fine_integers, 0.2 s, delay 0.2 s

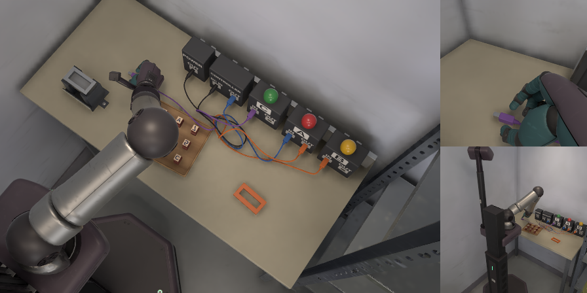R 563 190 52, -7 55 -83, 99 13 0, 14, tips 15 26 124, 15 68 126, 6 43 74, -10 40 66, -22 39 60. Camera 183 -386 1461, 24 16 -96, 58 -81 0
56276,18963,5220,-17436,-19924,-5330,1426,1471,2644,12395,1527,6790,12557,612,4350,7433,-964,3985,6618,-2154,3920,5953

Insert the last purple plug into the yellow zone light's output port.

56309,19139,4548,-17377,-20484,-6411,797,1471,3044,12495,1527,6290,12557,602,4364,7458,-966,3977,6616,-2156,3948,5893
